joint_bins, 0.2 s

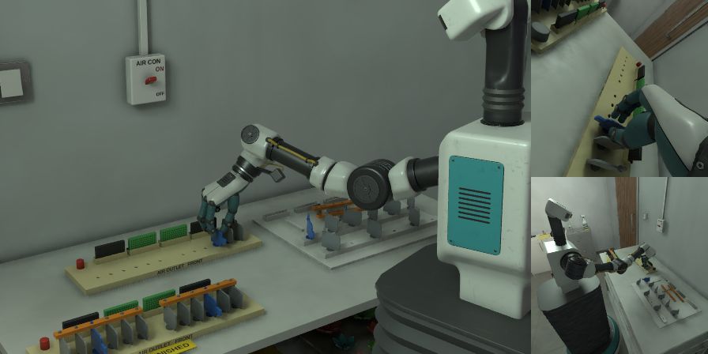R joints 64 -9 45 30 -80 -65, 687 -27 59, 12 4 -99, 32 94 8, 14, tips 15 33 125, 24 61 126, 7 61 125, -10 41 60, -22 41 54. Torso joints 278. Base. Camera -466 1189 822, 60 -72 -35, -76 -65 2

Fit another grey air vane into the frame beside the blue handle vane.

128 128 135 127 122 131 35 128 128 128 128 128 128 128 128 128 128 128 128 127 129 128 128 128 128 128
